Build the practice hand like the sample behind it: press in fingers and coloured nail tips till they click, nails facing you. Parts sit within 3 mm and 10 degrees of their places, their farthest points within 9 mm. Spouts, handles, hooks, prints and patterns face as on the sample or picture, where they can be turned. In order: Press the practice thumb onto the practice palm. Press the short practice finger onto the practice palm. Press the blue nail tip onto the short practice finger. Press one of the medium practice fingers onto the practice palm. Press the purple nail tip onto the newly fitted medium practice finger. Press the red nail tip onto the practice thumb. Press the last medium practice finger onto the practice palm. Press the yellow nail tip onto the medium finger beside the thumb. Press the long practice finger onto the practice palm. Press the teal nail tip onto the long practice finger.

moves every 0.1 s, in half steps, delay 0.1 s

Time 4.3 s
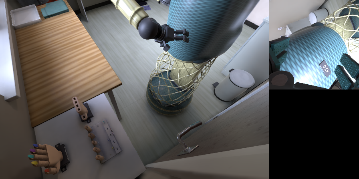C559 R556621393573559534432561541112e442546461

R439536466477498533500e490516514
R436532461478500531500e490516514
R436528459478500531500e491516512
R435524457478502531500e493512513
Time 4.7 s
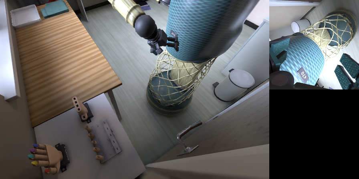C559 R542629385556579523418549530112e439551464

R435518455476504531500e492514515
R436512453476506529500e492516515
R436508453479506528500e493512513
R436504453479506528500e493514511
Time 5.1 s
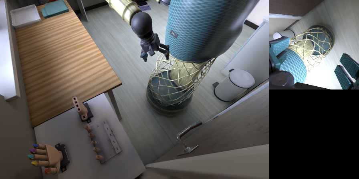C559 R528633375538592507410535525112e437555467

R438500453477508525500e493514513
R439496456478508523500e493514513
R440492458480510524500e496510509
R442490460480510522500e495514511
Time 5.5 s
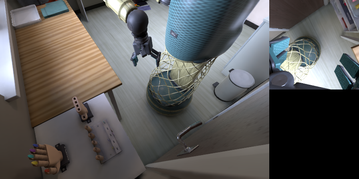C559 R513633364520597489406522525112e435558469

R446486461480508522500e495512511
R449484464481508520500e496510509
R451484467483510518500e496508507
R454482470483510516500e496510509
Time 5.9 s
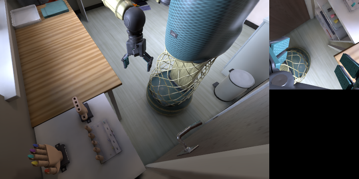C559 R501631356503597474405511529112e434561471

R459482473484508514500e496510509
R462482478486506513500e496508509
R466482479487506511500e498506508
R470484482489506510500e499506506
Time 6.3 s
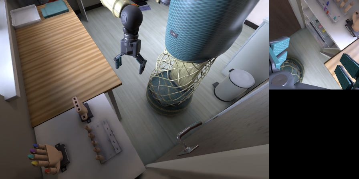C559 R491627350491593464406505535112e433563473

R473486485489506510500e500506502
R477486486490504508500e500506502
R482488489492504506500e500504502
R485490492495504505500e500504502
